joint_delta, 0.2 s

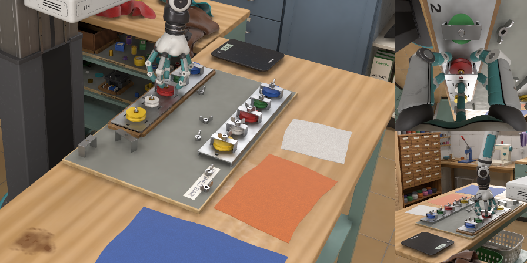R joints -15 30 137 -29 17 90, 397 56 67, 2 -14 -99, 70 -71 12, 69, tips 0 -42 147, 40 -13 147, 25 35 147, -25 34 146, -41 -13 147. Torso joints 806. Camera 1429 -1388 997, -45 72 -53, 82 57 7

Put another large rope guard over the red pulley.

R499511497486493515485t500500501i500500500m492493498r500499500l510506498
